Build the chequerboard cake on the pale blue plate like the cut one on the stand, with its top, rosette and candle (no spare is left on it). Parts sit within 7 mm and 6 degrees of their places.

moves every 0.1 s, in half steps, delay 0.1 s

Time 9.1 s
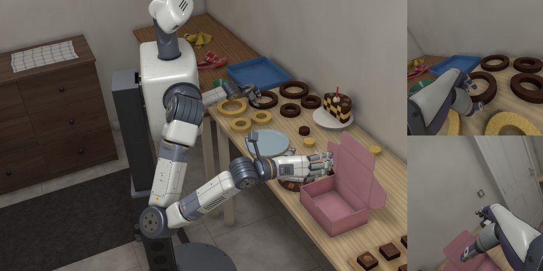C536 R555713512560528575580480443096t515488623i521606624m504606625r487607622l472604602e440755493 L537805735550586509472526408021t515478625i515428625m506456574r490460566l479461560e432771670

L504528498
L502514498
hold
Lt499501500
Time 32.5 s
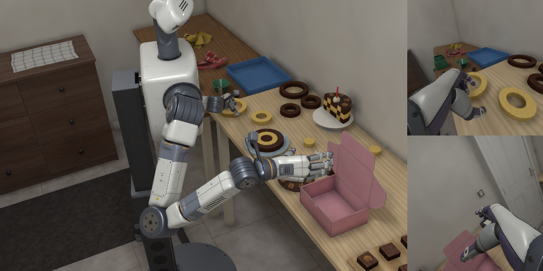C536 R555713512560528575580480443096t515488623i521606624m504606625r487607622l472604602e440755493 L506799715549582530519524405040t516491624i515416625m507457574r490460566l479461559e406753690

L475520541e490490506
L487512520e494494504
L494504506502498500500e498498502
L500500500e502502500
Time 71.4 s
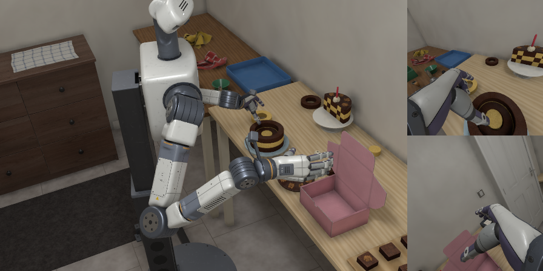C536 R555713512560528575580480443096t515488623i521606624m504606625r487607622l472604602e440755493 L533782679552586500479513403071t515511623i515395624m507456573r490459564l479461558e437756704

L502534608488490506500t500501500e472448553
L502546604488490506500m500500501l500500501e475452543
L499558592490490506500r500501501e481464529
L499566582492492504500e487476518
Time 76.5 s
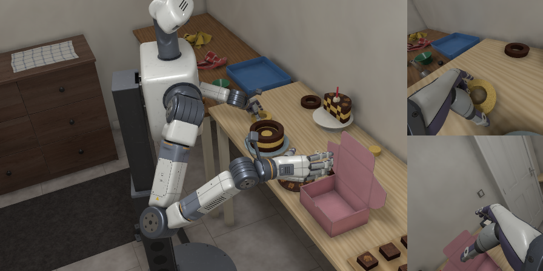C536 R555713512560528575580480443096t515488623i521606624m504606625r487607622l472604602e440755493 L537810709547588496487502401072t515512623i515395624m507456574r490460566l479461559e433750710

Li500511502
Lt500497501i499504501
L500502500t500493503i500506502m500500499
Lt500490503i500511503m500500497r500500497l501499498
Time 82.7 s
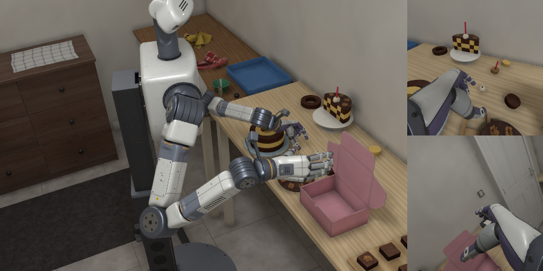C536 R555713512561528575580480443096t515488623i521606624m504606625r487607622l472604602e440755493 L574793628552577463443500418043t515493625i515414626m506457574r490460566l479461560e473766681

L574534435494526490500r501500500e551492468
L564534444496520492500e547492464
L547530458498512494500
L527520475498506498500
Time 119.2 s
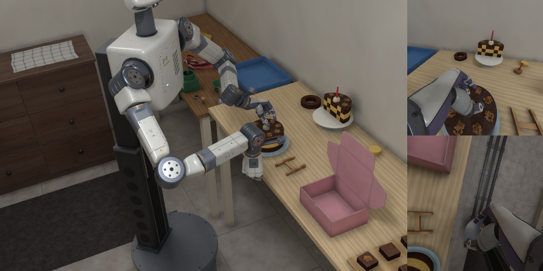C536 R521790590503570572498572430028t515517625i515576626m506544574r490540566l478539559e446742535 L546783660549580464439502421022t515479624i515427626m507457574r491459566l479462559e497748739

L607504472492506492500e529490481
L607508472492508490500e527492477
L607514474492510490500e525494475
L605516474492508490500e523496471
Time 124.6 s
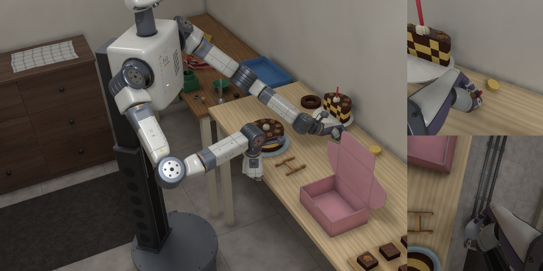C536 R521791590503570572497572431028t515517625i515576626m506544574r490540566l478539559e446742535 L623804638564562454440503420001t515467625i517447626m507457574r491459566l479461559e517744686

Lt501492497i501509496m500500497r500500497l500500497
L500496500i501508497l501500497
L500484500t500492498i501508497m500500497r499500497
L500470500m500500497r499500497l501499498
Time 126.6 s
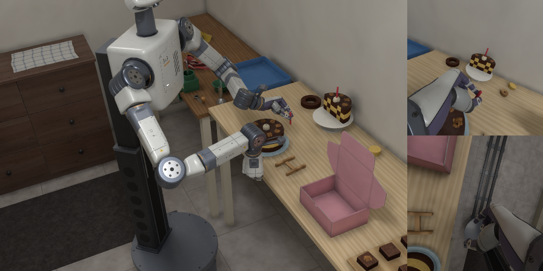C536 R521791590503569572497572431028t515517625i515576626m506544574r490540566l478539559e446742535 L557775657569562463451502413000t515466624i517448625m507455563r490458556l478458551e492757731

L401504527500494498500e386546508
L415508523e392536506
L437510516e412524503
R500500500 L464508509500498500500e444514500
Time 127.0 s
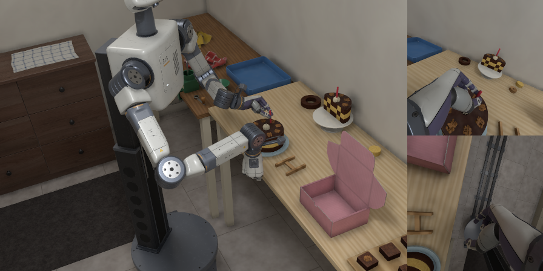C536 R521790590503569572498572431028t515517625i515576626m506544574r490540566l478539559e446742535 L540776661570562465454502411000t515466624i517448625m507455563r490458556l478458551e475764733

L486506504
hold
hold
hold
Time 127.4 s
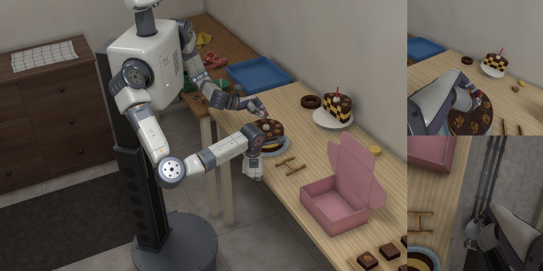C536 R521790589503570572497572431028t515517625i515576626m506544574r490540566l478539559e446742535 L537777662570562465454502411000t515466624i517448625m507455563r490458556l478458551e467765733

L502506504494500502500
L504514508488500504500
L504518508488500504500
L502520504492500504500
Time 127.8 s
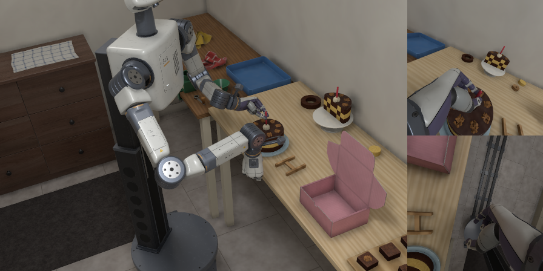C536 R521790589503570572497572431028t515517625i515576626m506544574r490540566l478539559e446742535 L538779663569561462454497411000t515466624i517448625m507455563r490458556l478458551e467765734

L500522502
L500520500
L500512500
hold
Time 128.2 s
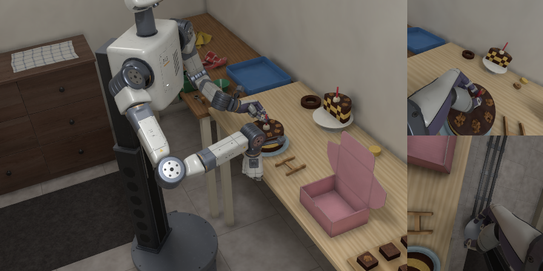C536 R521790589503570572497572431028t515517625i515576626m506544574r490540566l478539559e446742535 L538783663568562461454494411000t515466624i517448625m507455563r490458556l478458551e465764735

hold
hold
Lt501496499i501504499
Lt499500500i500501500
Lt500502500i500498500
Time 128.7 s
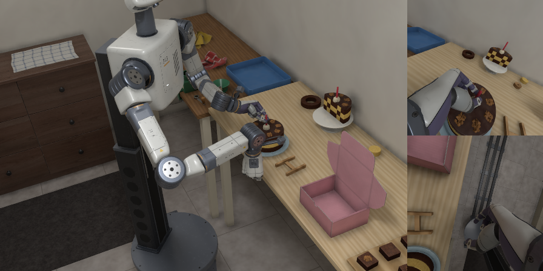C536 R521790589503570572497572431028t515517625i515576626m506544574r490540566l478539559e446742535 L538783663568562461454494411001t515467624i517447626m507455563r490458556l478458551e465764735

Lt500504500i499496499
Lt500509500i498487499m500500502r500501502l500501501
Lm500502506r500503503l501503503
Lt500502500m500501504r500501506l500501504
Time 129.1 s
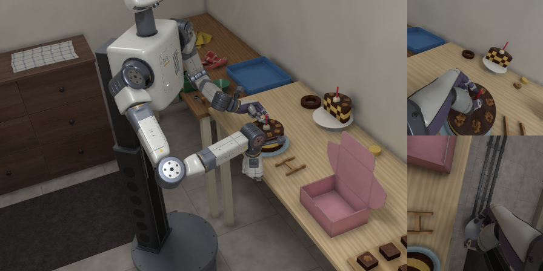C536 R521790590503570572497572431028t515517625i515576626m506544574r490540566l478539559e446742535 L538783663568562461454494411013t515474624i515437625m507455566r490459558l478459552e465764735

Li500497501m500502505r500501504l500501503
L490496504m500502504r500500503l500499504
L474490513r500500502l501501504
L463482533m499500502r500500502l501501504e483480539
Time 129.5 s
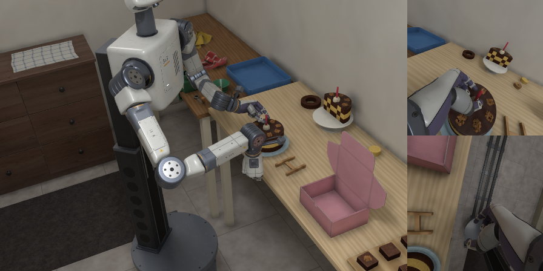C536 R521791589503570572497572431028t515517625i515576626m506544574r490540566l478539559e446742535 L537783664568562461454494411013t515473624i515433626m507458571r490460562l478460556e464764736

L464476561m499499502r500500502e466468561
L467486585r500500502e447450582
L467510599r500500502e447430596
L467530599m500499502e447422592
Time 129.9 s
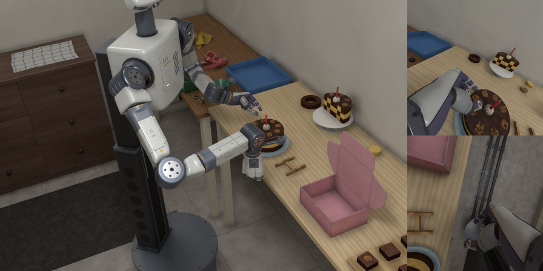C536 R521790590503569572498572431028t515517625i515576626m506544574r490540566l478539559e446742535 L528780680568562461454494411013t515473624i515434626m506457573r490460565l479461559e455754753

L469544595e428428571
L473546579e421446543
L480540559e433466518
L489526534e456484504
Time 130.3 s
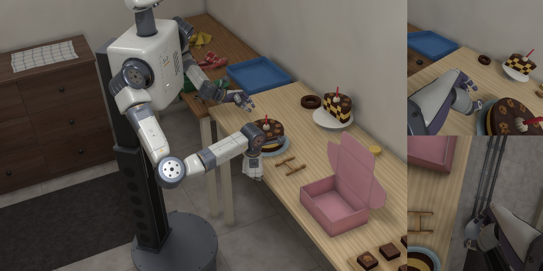C536 R521790590503570572498572431028t515517625i515576626m506544574r490540566l478539559e446742535 L523789697568561460454494411013t515473624i515434626m506457574r490460566l479461559e441742764

L496512514
hold
hold
hold
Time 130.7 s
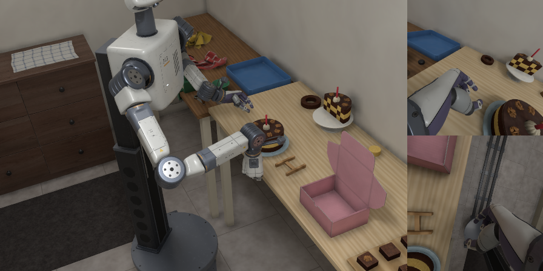C536 R521790589503570572497572431028t515517625i515576626m506544574r490540566l478539559e446742535 L522790699568562461454494411013t515473624i515434626m506457574r490460566l479461559e438741764

L498500500
hold
hold
hold
hold
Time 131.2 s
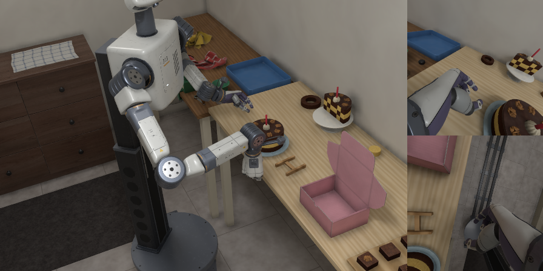C536 R521790590503570572497572431028t515517625i515576626m506544574r490540566l478539559e446742535 L522791699568562461454494411013t515473624i515434626m506457574r490460566l479461559e438741764

hold
hold
hold
hold
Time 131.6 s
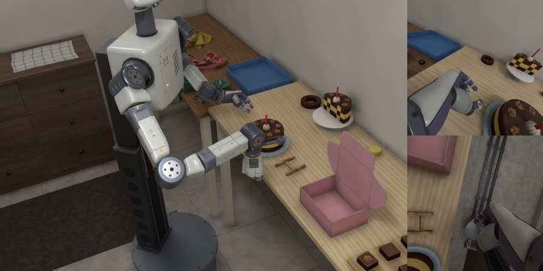C536 R521790590503570572497572431028t515517625i515576626m506544574r490540566l478539559e446742535 L522790699568562461454494411013t515473624i515434626m506457574r490460566l479461559e438741764

hold
hold
hold
hold
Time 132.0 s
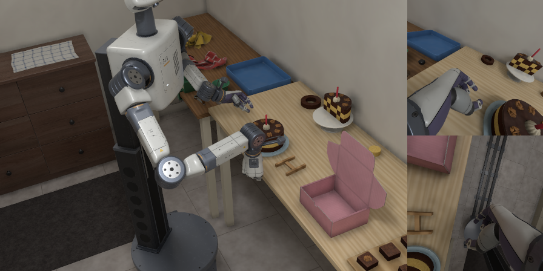C536 R521790590503570572497572431028t515517625i515576626m506544574r490540566l478539559e446742535 L522790699568562461454494411013t515473624i515434626m506457574r490460566l479461559e438741764

done
